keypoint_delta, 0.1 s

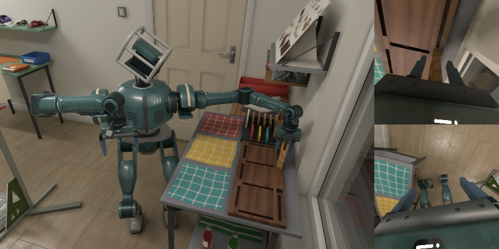R -246 606 785, 0 100 0, -98 0 -18, 110. L 487 748 995, -1 100 -2, 96 1 -29, 51. Base. Camera 1629, 1 52 85, 100 -2 0

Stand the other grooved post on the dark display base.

R500500500 L511499541504500499496500501 B500500500
